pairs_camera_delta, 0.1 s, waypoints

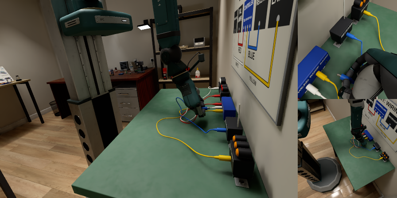R 204 41 569, 63 55 55, -13 77 -62, 0, tips 19 37 105, 18 58 107, 6 45 62. Base. Camera 298, -12 -94 -33

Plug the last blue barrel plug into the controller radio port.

position x=+27 y=+20 z=-15 rotation rx=+4.7 ry=+3.9 rz=+3.6 thumb thumb_x=+2 thumb_y=+19 thumb_z=-12 index index_x=+4 index_y=-17 index_z=-11 middle middle_x=+0 middle_y=+0 middle_z=-1 | base forward=+0 left=+0 turn_left=+0.0
